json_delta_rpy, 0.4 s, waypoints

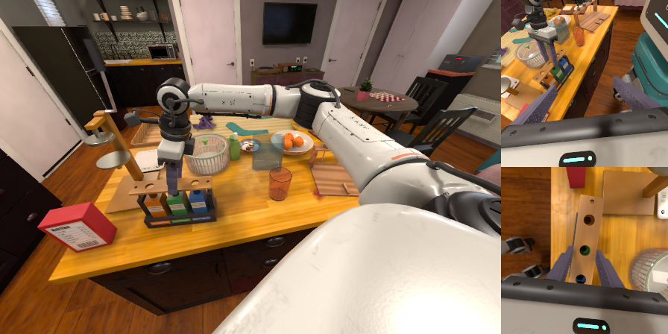R 547 -128 169, 16 22 -96, 81 -59 0, 51. L 368 136 340, 2 -75 -66, -100 0 -3, 128. Base. Head -42 40. Camera 133 -57 530, 57 -52 -64, -67 -74 0

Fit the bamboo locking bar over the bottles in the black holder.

{"right": {"position": {"x": -0.2, "y": 1.1, "z": -2.3}, "rotation": {"roll": -0.1, "pitch": 0.0, "yaw": 0.2}, "grip": 0.35}, "left": {"position": {"x": -0.1, "y": 0.2, "z": 0.0}}, "base": {"forward": 0.5, "left": -0.1, "turn_left": 0.0}, "head": {"pan": 0.1, "tilt": 0.0}}
